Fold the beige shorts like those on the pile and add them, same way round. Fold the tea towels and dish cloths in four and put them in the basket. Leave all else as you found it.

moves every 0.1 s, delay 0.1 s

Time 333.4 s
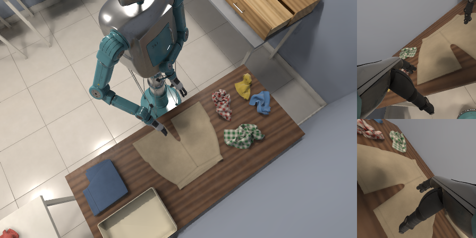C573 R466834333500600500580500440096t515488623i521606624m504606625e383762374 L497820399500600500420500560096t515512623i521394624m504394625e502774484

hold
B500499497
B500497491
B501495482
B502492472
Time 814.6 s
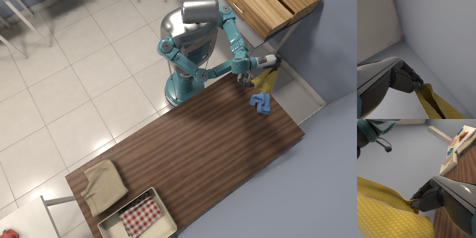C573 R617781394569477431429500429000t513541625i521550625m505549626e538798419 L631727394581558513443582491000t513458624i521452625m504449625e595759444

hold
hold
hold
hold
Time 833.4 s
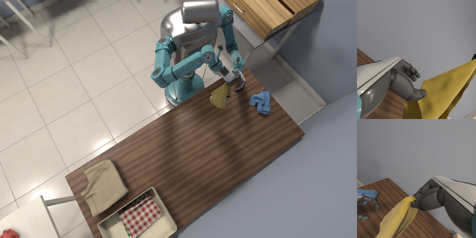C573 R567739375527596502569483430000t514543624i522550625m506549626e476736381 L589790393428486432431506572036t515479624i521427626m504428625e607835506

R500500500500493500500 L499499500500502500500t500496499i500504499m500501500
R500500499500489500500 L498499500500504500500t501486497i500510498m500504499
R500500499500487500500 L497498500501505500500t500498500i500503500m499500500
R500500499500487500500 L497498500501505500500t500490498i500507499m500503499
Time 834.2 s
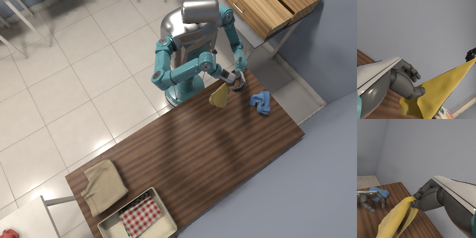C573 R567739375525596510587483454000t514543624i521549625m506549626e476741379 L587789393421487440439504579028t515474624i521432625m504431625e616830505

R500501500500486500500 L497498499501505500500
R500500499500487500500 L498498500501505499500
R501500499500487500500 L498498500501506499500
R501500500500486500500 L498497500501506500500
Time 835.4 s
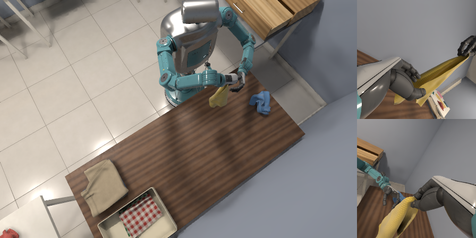C573 R567739375515596522598482511000t513543624i521549625m506550626e487744379 L583786393409491459459501591030t515476624i521431625m504431625e633815502

R501499500500492500500 L498498500501503500500
R500500500500496500500
hold
hold
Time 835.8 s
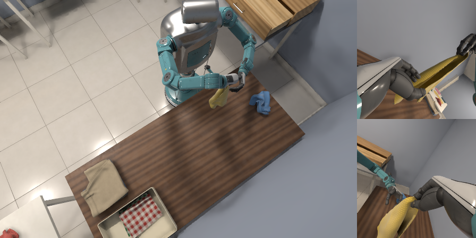C573 R567739375512596524596482521000t513543624i521549625m506550627e491744380 L583785393408491462462500592030t515476624i521431625m504431625e634813501

hold
hold
hold
hold
hold
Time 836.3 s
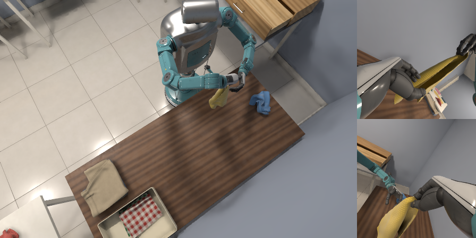C573 R567739375513596524596482520000t513543624i521549625m506550627e490744379 L583785393408491462462500592030t515476624i521431625m504431625e634813501

hold
hold
hold
hold
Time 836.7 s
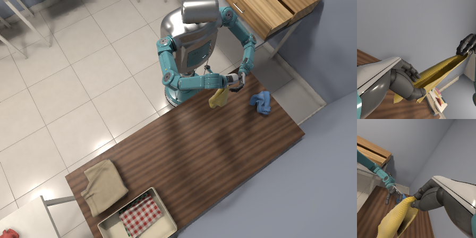C573 R567739375513596524596482520000t513543624i521549625m506550627e490744379 L583785393408491462462500592030t515476624i521431625m504431625e634813501

hold
hold
hold
hold
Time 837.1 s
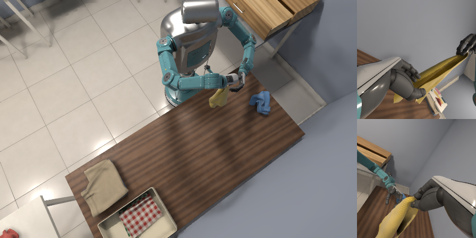C573 R567739375513596524596482520000t513543624i521549625m506550627e490744379 L583785393408491462462500592030t515476624i521431625m504431625e634813501

hold
hold
hold
hold
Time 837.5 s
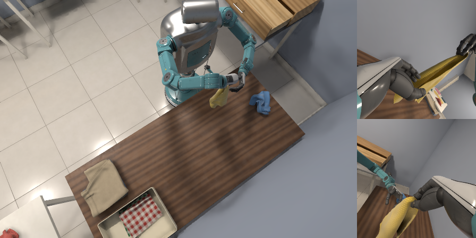C573 R567739375513596524596482520000t513543624i521549625m506550627e490744379 L583785393408491462462500592030t515476624i521431625m504431625e634813501

hold
hold
hold
hold
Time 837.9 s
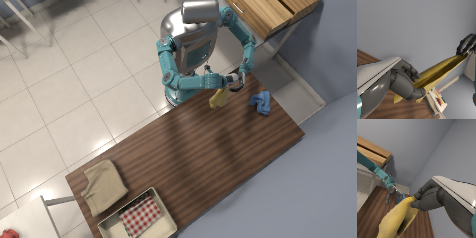C573 R567739375513596524596482520000t513543624i521549625m506550627e490744379 L583785393408491462462500592030t515476624i521431625m504431625e634813501

hold
hold
hold
hold
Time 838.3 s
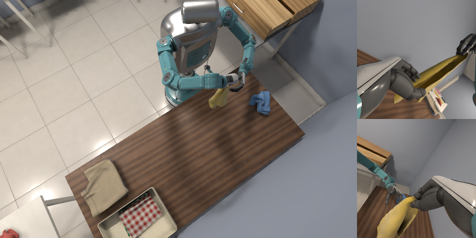C573 R567739375513596524596482520000t513543624i521549625m506550627e490744379 L583785393408491462462500592030t515476624i521431625m504431625e634813501

hold
L497500498
L493500496
L490500495499500501500
L489500495e497501492
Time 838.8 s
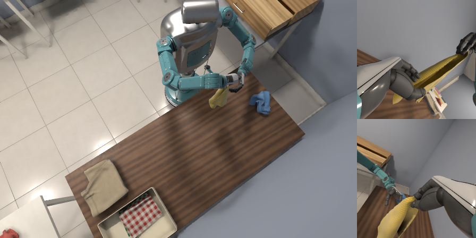C573 R567739375512596524596482520000t513543624i521549625m506550627e490744379 L581785392408491462462500592030t515476624i521431625m504431625e633814500

L488500495500501502500e496501492
L487500494e494503491
L487500494500500501500e492505491
L487500494499500501500e491506491
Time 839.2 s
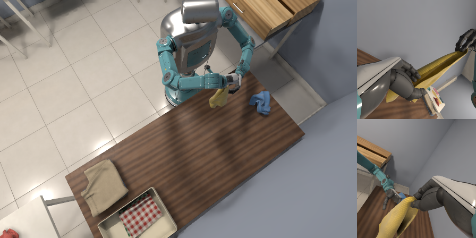C573 R567739375512596524596482520000t513543624i521549625m506550627e490744379 L575785390408488463463500593030t515476624i521431625m504431625e631815496

L488500494499500501500e490506492
L488501494e490506492
L490500495500500501500e492505493
L493500496
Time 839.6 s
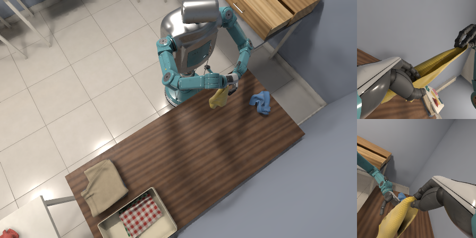C573 R567739375513596524596482520000t513543624i521549625m506550627e490743379 L570785388408487463463500593030t515476624i521431625m504431625e627817493

L496500498
hold
hold
hold
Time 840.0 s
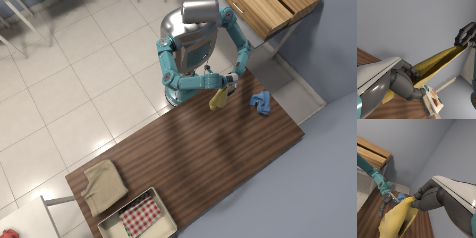C573 R567739375513596524596482520000t513543624i521549625m506550627e490744379 L569785387408486463463500593030t515476624i521431625m504431625e625818491

hold
hold
hold
hold
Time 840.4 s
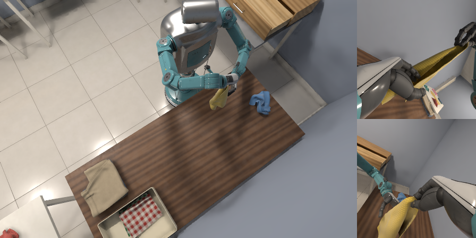C573 R567739375513596524596482520000t513543624i521549625m506550627e490744379 L569785387408486463463500593030t515476624i521431625m504431625e625818491

hold
hold
hold
L501501501t500496500i500505500m500505500
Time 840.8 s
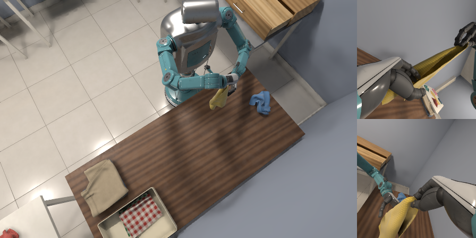C573 R567739375513596524596482520000t513543624i521549625m506550627e490744379 L569785387408486463463500593030t515476624i521431625m504431625e625818491

L501502501t500490500
L500503501t500493500i500505500m500505500
L500504502i500505500m500505500
L501504502500499500500t500497500i500505500m500505500
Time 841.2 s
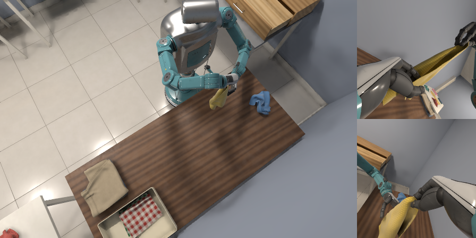C573 R567739375513596524596482520000t513543624i521549625m506550627e490744379 L569786387408486463463500593018t515468624i521436625m504436625e626818492

Lt501494498i500505498m500502499
L500501500t500499500i500502500m500502500
Lt500496499i500504499m500502499
Lt501487496i499510497m500506498
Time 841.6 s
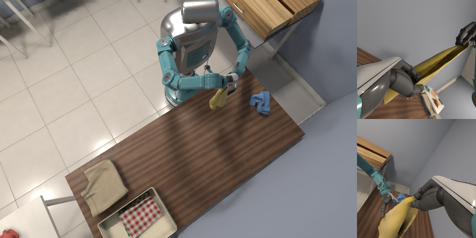C573 R567739375513596524596482520000t513543624i521549625m506550627e490744379 L569787388408486462462500592010t516465623i521441625m504439625e625819493

Lt500501500i500501500m500501500
Lt501494498i500504499m500503499
L500501501m500501500
L500504501t500496499i500503499
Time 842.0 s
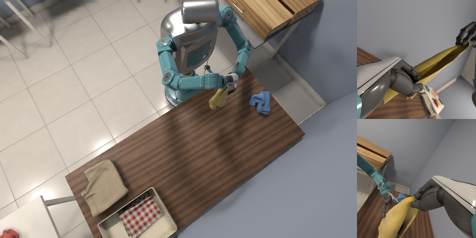C573 R567739375513596524596482520000t513543624i521549625m506550627e490744379 L569787388408486462462500592001t516460622i521446624m504443624e625819493

L500507501t500498500i500501500
L501509502t500500501
L501510502t500501501i500499500m500499501
L500511502500501500500
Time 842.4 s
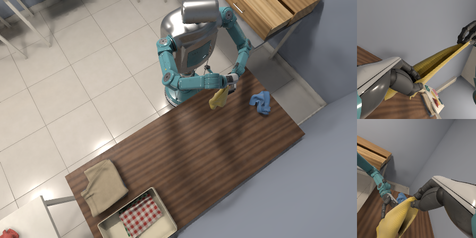C573 R567739375512596524596483520000t513543624i521549625m506550627e490744379 L570790388408486462462500592001t516460623i521445625m504444624e626819494

L500508502t499502501
L501506501i500500501
L501504501t499502500i500500501
Lt500501500
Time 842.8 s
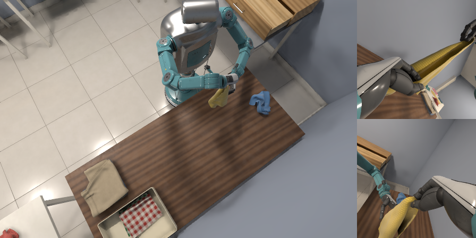C573 R567739375513596524596482520000t513543624i521549625m506550627e490744379 L570793389408486463463500593004t515462624i521444625m504443625e628817495

Lm500501500
hold
L500500500
hold
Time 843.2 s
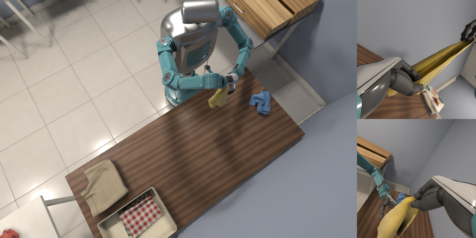C573 R567739375513596524596482520000t513543624i521549625m506550627e490744379 L570793389408486463463500593004t515463624i521444625m504444625e628817495

hold
hold
hold
hold
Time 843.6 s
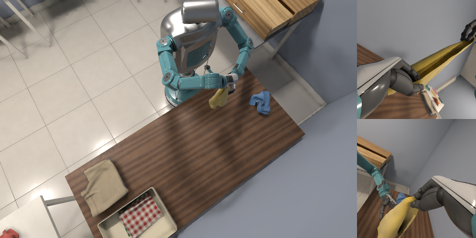C573 R567739375513596524596482520000t513543624i521549625m506550627e490744379 L570793389408486463463500593004t515463624i521444625m504444625e629817495

hold
hold
hold
hold
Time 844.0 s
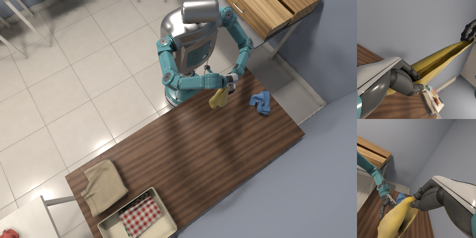C573 R567739375513596524596482520000t513543624i521549625m506550627e490744379 L570793389408486463463500593004t515463624i521444625m504444625e629817495

hold
hold
hold
hold
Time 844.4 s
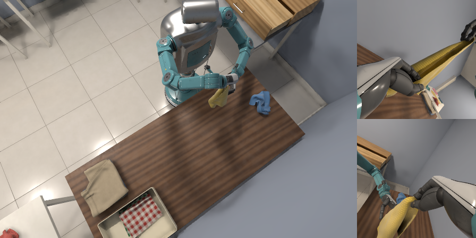C573 R567739375513596524596482520000t513543624i521549625m506550627e490744379 L570793389408486463463500593004t515463624i521444625m504444625e629817495

hold
L500501500t500498499i500501499
L500503500t501488496i500507497m500503498
L500504500500499501500t502478491i499514494m500507497
L500503500t503473487i499518492m500509496
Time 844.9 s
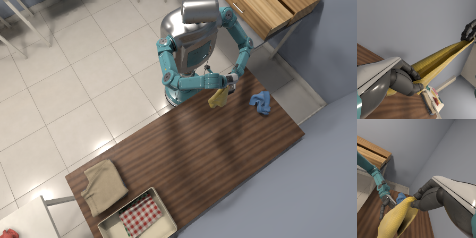C573 R567739375513596524596482520000t513543624i521549625m506550627e490744379 L570794389408486463463500593000t516461623i521446624m504445624e629817495

hold
Lt504475487
Lt506474487i502519491m501506497
hold
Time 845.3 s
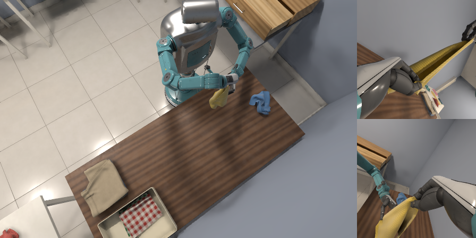C573 R567739375512596524596483520000t513543624i521549625m506550627e490744379 L570794389409485462462500592000t513458622i517446624m503449623e628818496

hold
Li498519491m501507497
R500500500 L502500501500500499500t503474487
R499502501500504500500 L508498504501500495500
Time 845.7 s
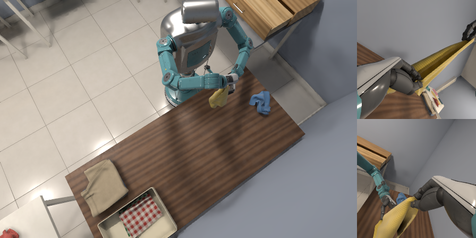C573 R567739375513596524596482520000t513543624i521549625m506550627e490744379 L570795389409485462462500592000t516457622i523447625m504449623e628818496

R498505501500509500500 L514496508503500491500i498520491
R497508502500514500500 L520494511504500487500
R497511502500516500500 L523492513504500485500
R497512502500517500500 L524491513504500484500t504473487i498520490m500507497
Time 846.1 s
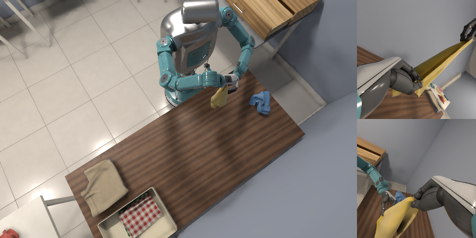C573 R567741375515596522598483509000t513543624i521549625m506550627e485746378 L575794392408497462462501592000t515457623i521447625m505449623e633814499

R496512502500517500500 L522491513504500484500
R496513502501517500500e477504498 L520491512505500484500t504473486
R496513502501517500500 L518491510505500484500
R495513502500516500500 L517491509504499484500t504473486
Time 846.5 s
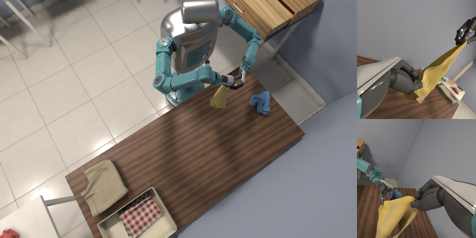C573 R565747376520596518597483484000t513543624i521549625m506550627e476749377 L585791397410521462462504592000t515457623i521447625m504450623e641804504

R495515501499514499500 L515491509504499483500m501507497
R495516500499512499500 L514491508504499483500
R494517500500511499500 L513491508504499483500
R494517500500511499500 L513492507504499483500
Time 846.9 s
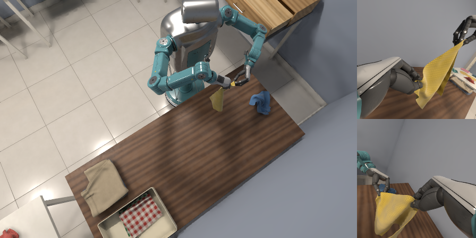C573 R563753376524596512592482464000t514543624i521549625m506550627e469751377 L592788401419545463462507592000t515457623i521447625m504450623e646794506

R494517500500512499500 L512492506504498483500
R494517500499512499500 L509492506504498483500
R495518501499511499500 L507492505504499483500
R495519501500509499500 L505494504503498483500
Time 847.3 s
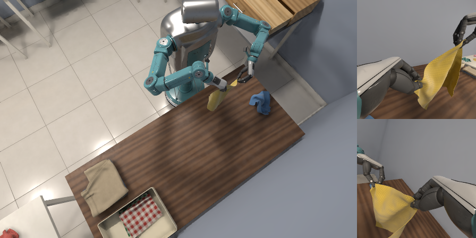C573 R561760376528596508584480450000t514543624i521549625m506550627e463754377 L597786404433565464462512592000t515457623i521447625m505450623e649786505

R496519501500507499500 L503495503503498483500
R496519501500506498500 L502495503503497483500
R496519502500505498500e488505502 L502494503503497483500
R496519501500504498500e489506502 L502495503503497483500e500482487
